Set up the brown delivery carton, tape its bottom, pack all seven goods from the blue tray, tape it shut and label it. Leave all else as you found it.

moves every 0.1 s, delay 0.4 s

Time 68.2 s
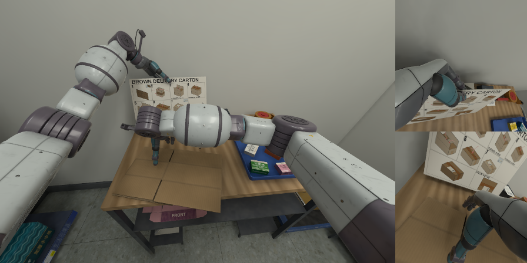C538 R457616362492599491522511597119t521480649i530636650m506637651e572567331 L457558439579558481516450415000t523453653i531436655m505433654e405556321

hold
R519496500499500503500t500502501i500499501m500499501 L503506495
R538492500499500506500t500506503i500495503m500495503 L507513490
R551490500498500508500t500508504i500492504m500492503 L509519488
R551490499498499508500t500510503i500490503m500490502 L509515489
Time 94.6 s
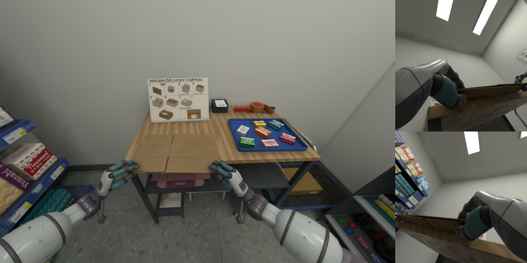C538 R518631347424507564495400504007t521541653i530569654m506567655e636626234 L424631347576507564495600495005t521458653i529432654m506433655e348608219

Ri500491497 Lm500506497
hold
Rm501496498
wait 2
R505479501492500500500 L505479500492500500500
R510459501484500500500 L509459499484499500500e475460489
R513446501480499499500 L513446499480499500500
R513450502480499499500 L513450500480499500500
R513452507480500500500 L513451505480500500500
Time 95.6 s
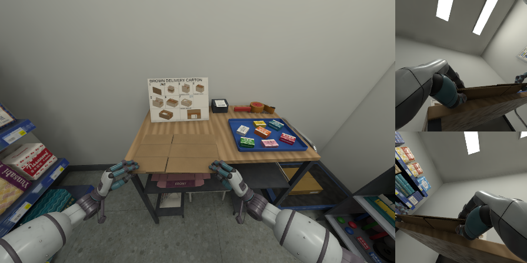C538 R518631347424506564495400504004t521543653i530567654m506567654e636626234 L424631347576507564495600496004t522457653i530433654m506433654e348608219

R512454511480500500500 L513454509479500500500
R512456514480500499500 L513455512479499500500
R512456516480500499500 L514456514480499500500
R513459518480500500500e464539504 L514459517480499500500
R512463521481500500500m500498499e465533518 L513462519481499500500
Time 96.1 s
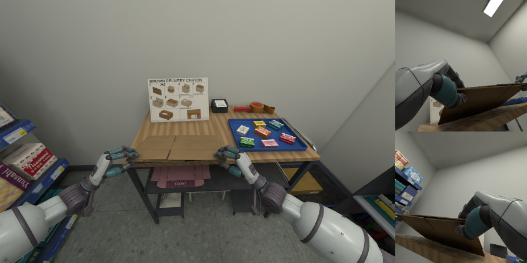C538 R524609349423526558495407535004t521543653i530567654m506567654e646616229 L429610348576526560495593465004t522457653i530433654m506433654e337587215

R510473519485500499500e476520523 L510472517485500500500
R507482515489501499500e487508522 L507481514489500500500
R505487511492501500500e494502518 L506486511492499500500
R505487511493501500500e498497519 L506486510493499500500
R504487511493500500500e500495520 L505487510493500500500
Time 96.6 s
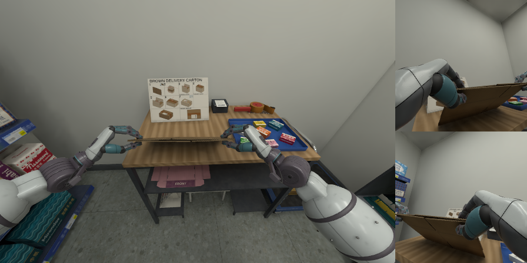C538 R530589357422545544493425565003t521543653i530567654m506567654e637626230 L436590356575545547496575434004t521457653i530433654m506433654e333574220

R504489511493500499500e501494520 L505488510493500500500
R504490511494500499500 L505490510493500500500
R503491510494500500500 L505491510494500500500
R503491510494500500500 L504490510494500500500
R503492510494500500500 L504491509494500500500
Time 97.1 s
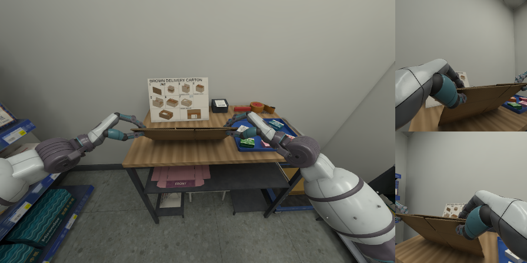C538 R533582363423551537493435576004t521543653i530567654m506567654e634626241 L439583360575552541497565424004t522457653i530433654m506434654e332566228

R503492510494500499500 L504491509494499500500
R503491512493500499500 L504491511493499501500e502491513
R506486521489500499500 L506487520488499500500e505493523
R509483531484500500500 L509482530484500500500e510495536
R512483539481500499500 L512484536480500500500
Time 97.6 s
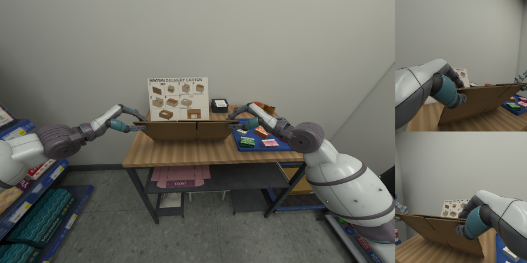C538 R535577368423556530493445583004t521543653i530567654m506567654e635622249 L441577365576556534497555416004t522457653i530433654m506434654e331556235

R512486541480500499500 L512485539480500500500
R512489541480500499500 L511489539480499500500
R511492541480500499500i500490496 L510492539480499500500
R511496541480500499500 L510496539480499500500
R510500539481500499500 L509499538481499500500e525493545
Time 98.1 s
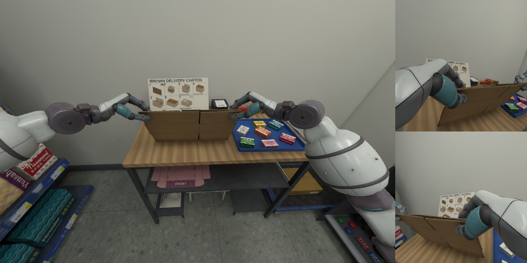C538 R538572379423561516492465593004t521543653i530567654m506567654e636612266 L444572376576562521498534406004t522457653i530433654m506434654e335554249

R507501526488500499500 L506501525488499501500
R503500510 L503500510
R501499499 L500499499500499501500
hold
hold
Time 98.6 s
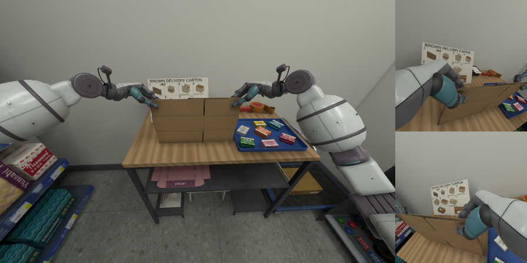C538 R543569399423563492490501599004t522543653i530567654m506567654e629598289 L450569394577564498498500400004t522457653i530433654m506434654e347553273

Rt500507498i499495498m500499500 Lt501493499i500504499m500503499
Rt499500500i500499500m500499500 Lt500501500i500501500m500501500
Rt500499500i500501500m500501500 Li500499500m500499500
hold
Rt500500499i500501500m500502500 Lt500500499i500499500m500499500
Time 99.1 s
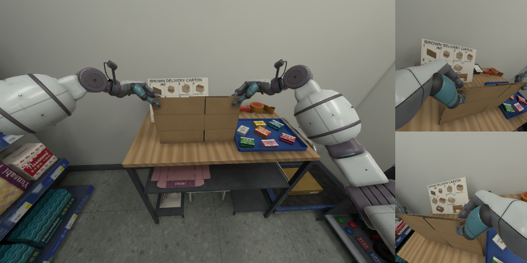C538 R544568401424564490490504599004t522543653i530567654m506567654e628596292 L450569397577564497499496400004t522457653i530433654m506433654e348552277

Rt500499500i500501500 Lt500501500i500499500m500499500
Rt500496500i500504500m500504500 Lt500503500i500496500m500496500
Lt500503500
Rt500499500i500504500m500504500 Lt500501500i500495500m500495500
Rt500501500i500503500m500503500 Lm500496500
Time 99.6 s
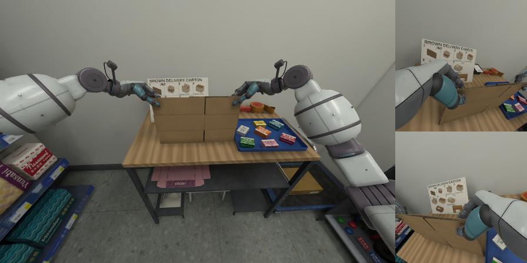C538 R544569401424564490490504599007t522541653i530569655m506569654e628596291 L450569397576564497499496400008t522459653i530431655m506432655e348552276

R500508500502501497500t500502500 L500508500499500502500t500498500
R499521499507502493500t500502500 L501521500498499507500
R499532498510503490500m500501500 L501532500497498511500m500499500
R499535497511503489500 L502534500497497512500
R499532498513504489500 L502531500496498512500
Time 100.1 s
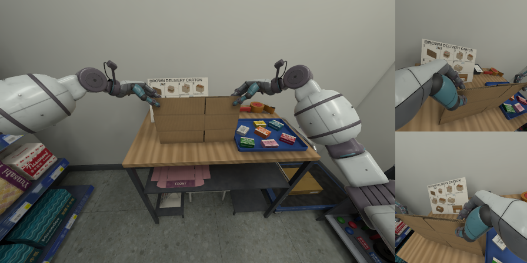C538 R544569401424564490490504599015t521538653i530574655m506574654e628596291 L450569397576564497499496400016t522462653i530426654m506426655e348552276

R498529498514503490500 L503527501494499512500e509495513
R496523497515503491500 L503521502492500511500e512491517
R494515497517502492500 L505514502490501509500
R493510496518502494500 L506509502489501507500
R493507497519502495500 L506506503488501506500
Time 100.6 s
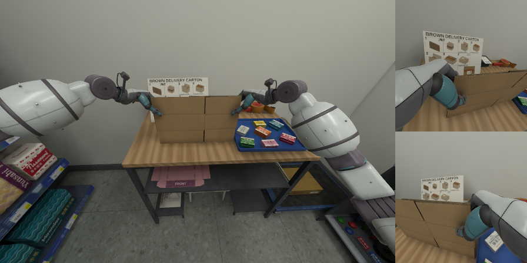C538 R544583401435576505495489599015t522540653i530575655m506576654e631601284 L450583397565575495504491401015t522460653i530425654m506424655e350552279

R493506497516502497500i499501500 L505504502490501504500
Rt497504499 Lm500503499
Rt497507499 L505503499496502502500
Rt498508498i500498499 Lt500498500i500503500m500504499
Rt499511498i500495499m500499500 Lt500494499i500505499
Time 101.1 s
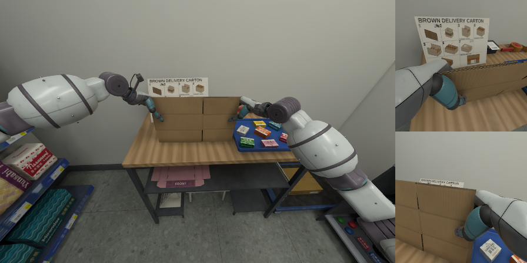C538 R543590401445579528496464593017t523538654i530575655m506576654e633609274 L452590397555582483505476403016t522460653i530425655m506423655e357548288

R496505502504501497500t499511497 L504503500496501502500t501492498i499506498m500505498
R497504501510501497500t500513497i500496499m500498499 L502503501490502503500t501495499
R498503500517502497500t499512497i500498499 L501502501484502503500t501499500
R499502500520503497500i500499500 L501501501481503503500t500499500
R500501500521503497500t496516496 L501500500481503503500t501497499i500509498
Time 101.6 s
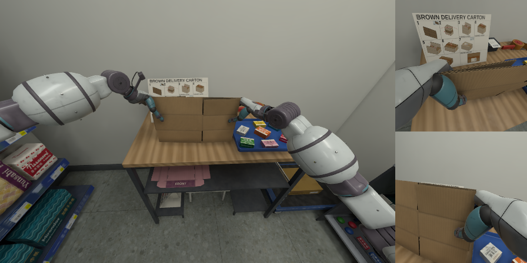C538 R542590400444576534496457590020t523535654i529574654m506575654e633611272 L452590398554581479505472404017t521459653i530423655m505420655e358548289

R499501501521503498500t493522495i501496499m500498500 L501500500481504503500t501494498i500511497m500510498
R499500502521503498500t491526494i501493498m500498499 L501500500481504504500t502492498i500514496m500513497e526489525
R498501504518504498500t489529493m500498499 L502501499484504503500t502490497i499517495m500515496
R499502505513504498500t492522496i500495499 Lt502492498i499515496m500512497
R499504506504503499500t495508499i500499500m500500501 L501506496495504502500t501497499i500505499m500505499
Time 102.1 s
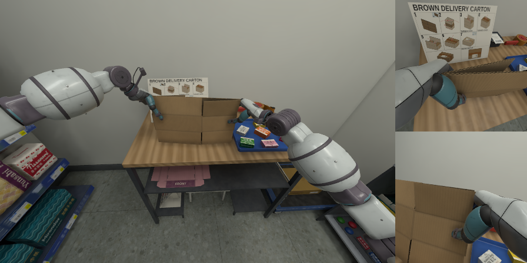C538 R543589400446571545496444583024t529529655i529574654m506574653e634614266 L451590398554578470506461408019t521457652i530420655m506415655e362547294

R500506507496503499500t498500500i500501500m500502501 L500508495501504501500t500501500i500501500m500501500
R501508507490502499500t498499500i500501500 L500509495505503501500i500499500m500499500
R501509506487501500500t498499500i500502500m500502500 L501509497507502500500t500502500m500498500
R501508506484501500500t499499500i500502500m500502500 L502510498509501500500t500502500i500499500m500498500
R501506505482500501500m500502500 L501509499510500499500t500502500i500499500e488505486
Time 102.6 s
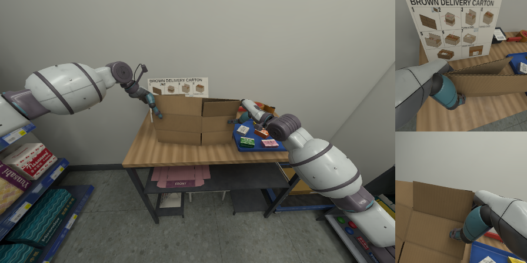C538 R544588399446567551495437577027t533526655i529574654m506572653e634615264 L451588398553577465506455411022t520457652i531417656m506413656e364545295

R501504505482499501500t496498499i500507500m500508500 L501507499511500498500t500507500i499495499m500496499e488505486
R501506505483499501500t493497499i500511501m500513501 L501507500512500497500t501514501i499493499m500495499e488507485
R499507506485499501500t492496499i501513501m500514501 L502509501512500497500t501516502i499492499m500494499
R499507508488499502500t494494499i501512500m500513501 L502508504511499497500t501514501i500492499m500493499
R498509508489499502500t496492500i500511500m500512501 L502510504510499497500t500512500i500492499m500491499
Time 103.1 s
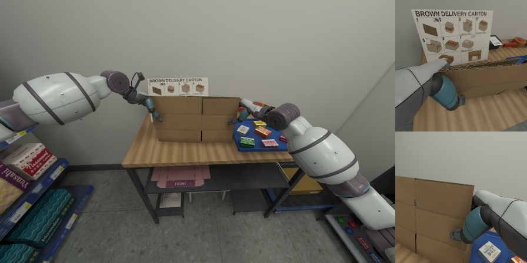C538 R544592401445577532496459591031t532524655i529577654m506575653e634609272 L450592397554582478505472404026t520459652i531415656m506410657e358548288

R498510508489500502500t498502500i500501500m500501500 L502511504511499497500t500501500i500501500m500501499
R497510507489500503500t499501500i500501500m499500500 L502512504511499497500t500501500i500501500m499500500
R497514506490499503500t499498500i500503500m500502500 L503515503509499496500t500503500i500498500m500497500
R496520504492499504500t500492500i500508500m500508500 L505522502504499495500t500508500i500492500m500492500
R494526502494500504500t500498500i500501500m500502500 L507527501500500495500t500502500i500498500m500498500
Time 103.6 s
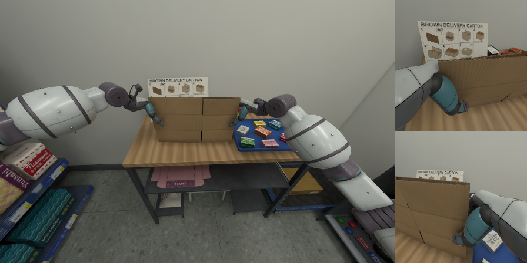C538 R543596403442581511495483598057t523517653i530595655m506595655e631605281 L451596399557582495505491401057t521479653i530403654m506400655e353553283

R492523500497500503500t500498500i500502500m500502500 L509522501498500496500t500503500i500498500m500498500e504509503
R490512499499500502500t500496500i500504500m500504500 L511511500t500506500i500496500m500496500e504502505
R489503499t500492500i500508500m500508500 L511503500t500509500i500491500m500491500
R489501498t500490500i500510500m500510500 L511501499t500510500i500490500m500490500
R493500500t500488500i500511500m500511500 L507500500t501511500i500489500m500489500
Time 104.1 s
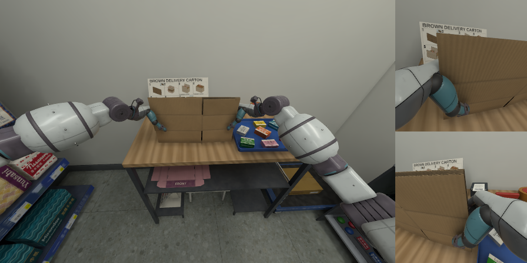C538 R541603405438578498494498600065t522514654i530600655m506600655e626606285 L453603401562578505506502400067t521484653i530399655m506395655e353560280

R495501500t500486499i500511500m500511500 Lt501514500i500489500m500489500
Rt500484498i500510500m500511500 L505501500t501515499i500489500m500489500
Rt500486498i500510500m500511500 Lt501514499i500490500m500490500
Rt501485496i500509500m500510500 Lt500512497i500492499m500492499
Rt501490496i500506499 Lt500509496m500496499
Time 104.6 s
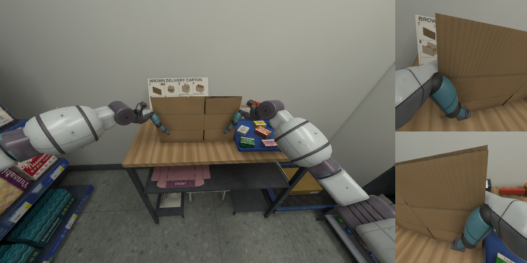C538 R536607405435576496494500600088t521503654i530611655m506611655e624609285 L457607401565576504506500400090t521496653i530388655m506384655e354561282

R495502502500496496500t501495498 L505502496499496504500
R492503508501489493500t500496498i500504499m500504499 L506503490498489507500t499504498i500496498m500496498
R489504513502484491500t499493496i500509496m500507497 L508504485498484509500t501507498i500493497m500492496
R485505514502481489500t499490493i500513494m500510495 L510504485499482511500t499510495i500490495m500490494
R482506512502482488500t502497498i500503498m500503499 L513504486498482512500t500516489i500487492m500486490
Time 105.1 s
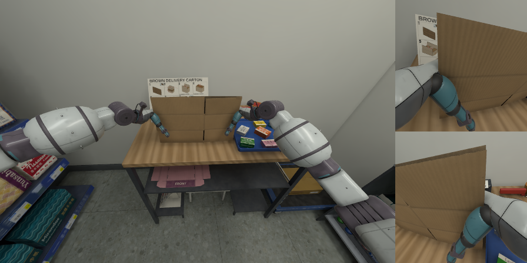C538 R536607405434575496494500600119t522479649i530627654m506627655e624609285 L458607401566575504506500400119t522518650i530373654m506369654e354561282

R482506510503483488500t498501498i500503498m500503498 L516507488497482512500t500516488i500486490m500486490
R485508507503486490500t502498497i500504497m500505497 L516507492497484512500t499514489i500486490m500487490
R486509504503489492500t499492493i500509494m500509494 L515507496498488511500t499510489i500488490m500490491e517498522
R486510502503492493500t499488492i500510493m500510493 L515507498498491509500t499509486i500489489m500492491e518498522
R484511500503493493500t498487489i500511492m500510492 L516509498497492509500t502508488i500492492
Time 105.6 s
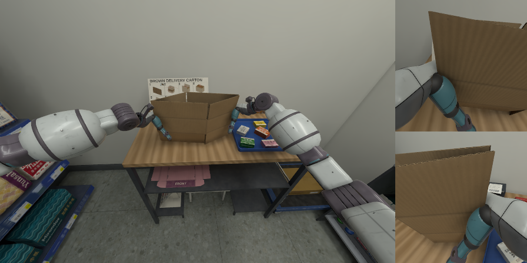C538 R533607410443580483469498595119t522468643i530636650m505636651e617603296 L458608396558580517530498405119t521532643i530361648m506357647e353563280

R483512499503493493500t500491489i500511491m500511491 L519512499497492510500t499507490
R482515498504493492500t500491489i500511490m500510491 L522514500497492511500t501507491
R481517497504494492500t500493490i500509491m500509491 L525516501496491512500
R482518496505494493500 L523513503497491512500t503507491
R487503497505494494500 L516501505498490510500t504507491
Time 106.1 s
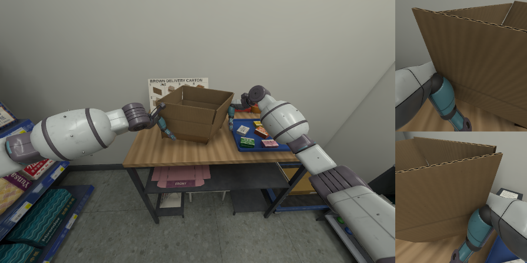C537 R529606413454585475451499587119t521458634i530647642m505647643e610598305 L460607394549584524548498412119t520545629i530342632m506341632e357563286

R484498493504493495500 L514498503498491507500
R479499491503492496500t503494492 L516498505498491506500t505507491
R479501490503491497500t504494492 L518501509498491505500t505506492e531497526
R482502492502492497500 L518501509498491504500
R488501496502493498500t505494492 L513501505498492504500
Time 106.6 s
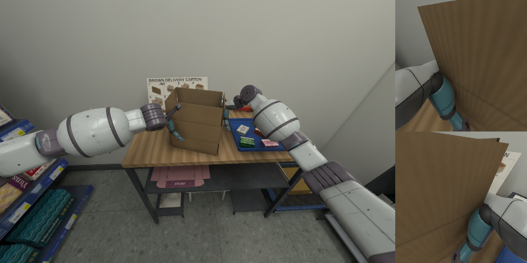C538 R522611411464590474440500580119t519455629i530659630m505660631e605597307 L467611393537589525559498419119t519545629i530340630m506340631e366564294

R496499503501494499500 L504500495499493503500
R505499512500495500500t505495493 L493499485500495501500
R511499521499498500500 L487500478t502503496
R512499526498500501500e490484513 L487500475501500499500t501500499e480500485
R510500527497503502500 L491500474502503498500t500499500e477499482
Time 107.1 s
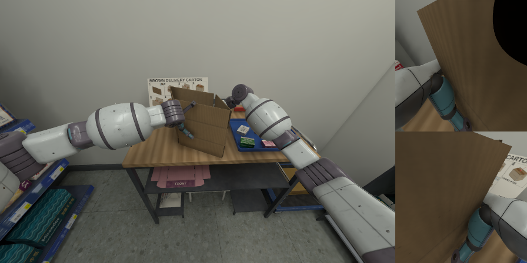C538 R514611407472592473430499571119t520455629i530659630m505660631e601596310 L475611396528592527570500429119t521545629i530340630m506340631e379564305

R509499528497506503500 L492499473503505497500e475500479
R513497524497508503500t501499499i500497504m501497504 L490498475503508496500t501496503i500503504m500503504e471500474
R520494517497510503500t500501500i500493507m501493507 L484495480503510496500t501494506i500507507m500507507e467497469
R523490508498511503500t500501501i500490509m500490509 L482490488503511496500t501491509i500510509m500509509
R521489500498511503500i500489509m500489509 L485488493502510496500t500489509i500511509m500510509
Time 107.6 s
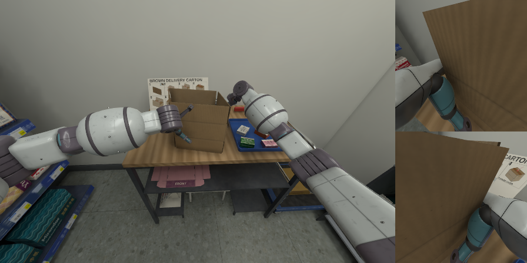C538 R518610417471591470427500569119t522455629i530659630m505660631e596590316 L471611386528591530572500431119t521544630i530340630m506340631e373565300

R519489495498510503500i500489509m500490509 L489487497502509497500t500489508i500511509m500511509
R517488493498509503500i500489508m500490508 L491486500502509497500t500491505i500511508m500511508
R518485491499509503500i500489508m500489508 L489485503501510497500t500495503i500511507m500511507
R517482489499510503500i500489507m500489507 L487483505501511497500t500497502i500511507m500511507
R520476486498512504500i500489506m500489505 L484476512502512496500t500498502i500511506m500511506
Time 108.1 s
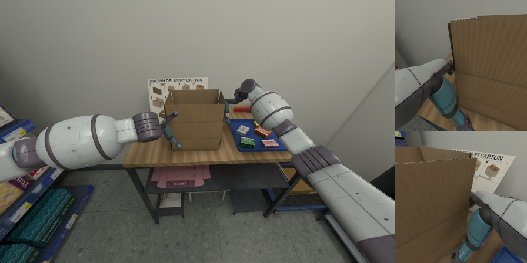C538 R526607425461587471440500580119t522456630i530649640m506650641e598588316 L465608378538587529561500420119t521534639i530350640m506350641e359564287

R523467482497515505500i500489504m500489503 L479467521502515495500t500497502i500511504m500511503e483480481
R525462478497517506500i500489502m500489501 L475461529502517493500t500494503i500511502m500511501e486478484
R525460477498517506500i500490501m500489501 L474458533502518493500t500491505i500510501m500510500e490480489
R519468481498513505500i500491500m500490500 L479466528502514494500t500490505i500510500m500510500e495486495
R510484491499507503500i500491500m500490500 L488481516502507496500t500489504i500510500m500510500e499494499
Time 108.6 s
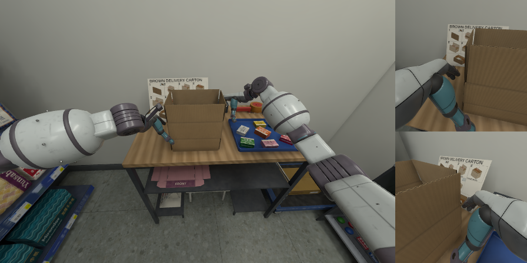C538 R535598420452584477455499589119t522456630i530632653m506633653e610591308 L459599379547585524545500411119t521524646i530367652m506368653e350559277

R502498498i500491500m500490500 Lt500489502i500510500m500511500
Ri500490500m500489500 Lt500490501i500510500m500511500
Ri500490500m500489500 Lt500490500i500510500m500511500
Ri500490500m500489500 Lt500490500i500510500m500511500
Ri500496500m500495500 Lt500490500i500505500m500505500
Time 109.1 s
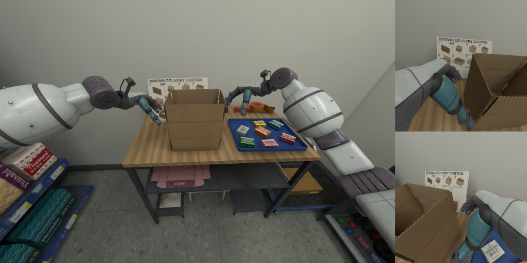C538 R545581411440579488479499598119t522456630i530615655m506615655e624591298 L450581392560579513522500402106t521512653i530386655m506385654e346550273

Ri500496500m500495500 Lt500490500i500505500m500505500
Rt499502501m500499499 Lt500491500
Rt499507505i500493499m500496499 Lt500490500
Rt500502501i500498500m500499500 Lt500501500i500502500
Rt500503503i500499500 Lt500494499i500506499m500503499
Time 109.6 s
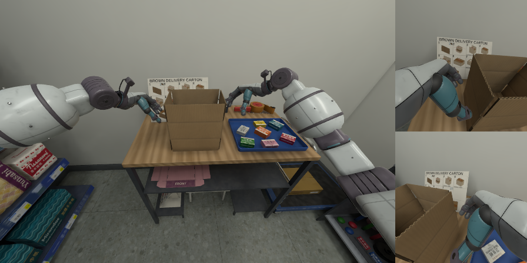C538 R545581411440579487478499598119t522456630i530600655m506599655e624591298 L449582392560579514522500402073t521494654i530401655m506401654e346551273

Rt500504505 Lt500500499i500500499m500500501
Rt500509508 Lt500496499i500498500m500499500
Rt500511508 Lt500497500
Rt500510506
Rt500509505 B500499500
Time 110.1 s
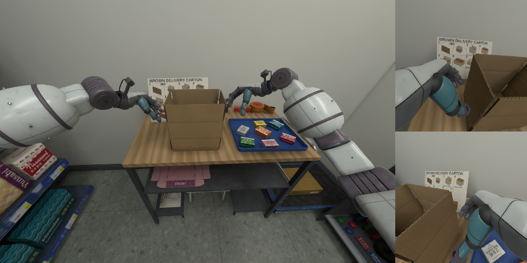C538 R545581411440579487478499598116t521460633i530595655m506596654e624591298 L449582392560579514522500402061t521486654i530405655m506404654e346551272

R499500499t500509505 L499500500
Rt500507504 B501497501
R499501499t500507504 L498500500 B501496502
R499500499t500507504 L498500500500501500500 B501496502
R498501498499501500500t500509504 L498500499 B501495502
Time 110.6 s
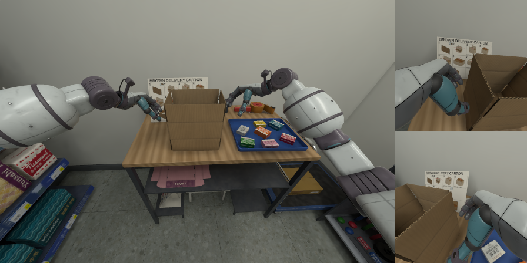C538 R545581411440579487478499598101t521475645i530596655m506596654e624591298 L450582392560579514522500402056t522480653i530404655m506404654e346551273

R497499497t500510502 B501494502
R497500497t500511501 L498500499 B502493503
R498500497t500510500 L498500499500501500500 B502493503
R498501497t500509500 L496500500 B502492503
R497500497500501500500t500510500 L496500500 B502492503
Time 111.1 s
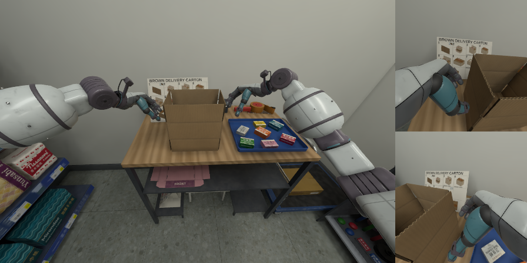C538 R544581410440579487479500598089t521487652i530596655m506596654e624591298 L449582391560579513521500402055t522480653i530404655m506404654e346551272

R497500496t500510500 L496500499500501500500 B502491503
R496500496t500511500 L496500498 B502490504
R496501496500501500500t500511500 L495500498 B502489504
R496500496t500506500 L496500499500501500500 B503489504
R496500495500501500500t500505500 L495500499 B503488504
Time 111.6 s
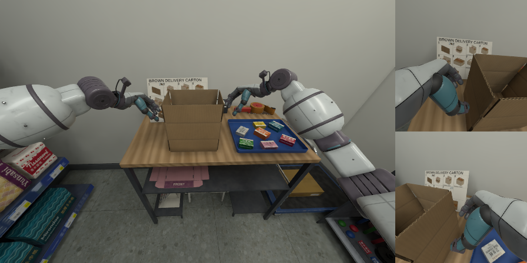C538 R543581409440579487480500598072t521503653i530596655m506596654e625592297 L447582391560579513521500402055t522480653i530404655m506404654e345551271

R495500495t500505500i500497500m500498500 L494500499500501500500 B503487505
R494500495500501500500t501513499i500491499m500495499 L494500498500501500500 B503487506
R495500495t500501500i500501500m499500500 L495500498 B503486505
R495500494500501500500t499498500m500502500 L494500499500501500500 B503486505
R495500494500501500500 L494500499 B503485505
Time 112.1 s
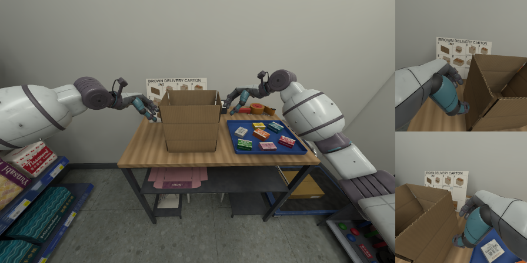C538 R541581407440579489481500598059t522517653i530596655m506596654e625593296 L445582390560579512519500402055t522480653i530404655m506404654e344551269

R494500494500502500500 L494500499500502500500 B504485506
R493500494 L493500498 B504484506
R494500494500501500500 L492500499 B504484506
R494501494500501500500e503499497 L493500499500501500500 B504484506
R494500494 L493500499500502500500 B504483507
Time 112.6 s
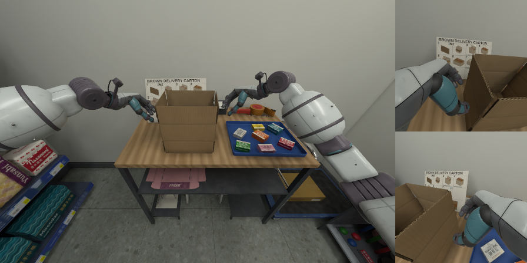C538 R538581404440579490483500599054t521521653i530595655m506596654e626594295 L442582389561579511517500402055t522480653i530404655m506404654e343551267

R493500494500501500500 L493499499 B504483507
R493501494500502501500 L492501498499501500500 B504483507
R493500493 L493500498500501500500 B504483506
R493500493500501500500 L492500498500502500500 B504482507
R493500493500501500500 L492500499 B504481507
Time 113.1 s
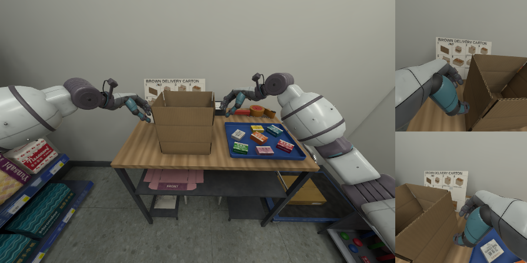C538 R535581401439579491485499599055t521520653i530596655m506596654e627594294 L438582389561579509515500401055t522480653i530404655m506404654e341551265

R492500494500502500500 L492500499500502500500 B504481507
R493500494 L492501499 B504482507
R492500493500501500500 L492500499500501500500 B504482507
R492500493500501500500 L491501499500501500500 B504482507
R492500494 L492500498500502500500 B504482507
